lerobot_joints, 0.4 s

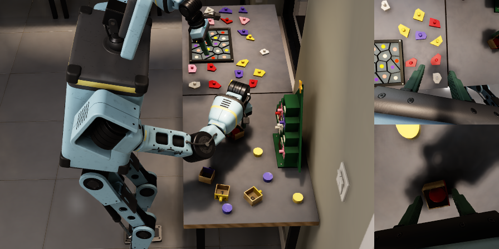R joints 66 -9 -68 63 44 -94 123, 448 94 35, -1 0 -100, -86 -50 0, 63. L joints 111 96 -104 135 76 -68 26, 347 398 202, 33 -9 -94, -25 -97 0, 51. Torso joints 490. Base. Camera 283 -1342 1639, -1 67 -74, 100 -1 -3
{"right_j1.pos": 66.1, "right_j2.pos": -9.3, "right_j3.pos": -67.6, "right_j4.pos": 63.0, "right_j5.pos": 44.2, "right_j6.pos": -94.3, "right_j7.pos": 122.6, "right_grip.pos": 57, "left_j1.pos": 111.4, "left_j2.pos": 96.1, "left_j3.pos": -104.3, "left_j4.pos": 134.8, "left_j5.pos": 75.9, "left_j6.pos": -67.5, "left_j7.pos": 26.3, "left_grip.pos": 46, "t1.pos": 490.3, "forward.pos": 0.0, "left.pos": 0.0, "turn_left.pos": 0.0}

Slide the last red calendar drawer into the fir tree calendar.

{"right_j1.pos": 67.0, "right_j2.pos": -9.0, "right_j3.pos": -66.8, "right_j4.pos": 65.2, "right_j5.pos": 44.6, "right_j6.pos": -96.6, "right_j7.pos": 123.1, "right_grip.pos": 57, "left_j1.pos": 111.4, "left_j2.pos": 96.1, "left_j3.pos": -104.3, "left_j4.pos": 134.8, "left_j5.pos": 75.9, "left_j6.pos": -67.5, "left_j7.pos": 26.3, "left_grip.pos": 46, "t1.pos": 490.4, "forward.pos": 0.0, "left.pos": 0.0, "turn_left.pos": 0.0}
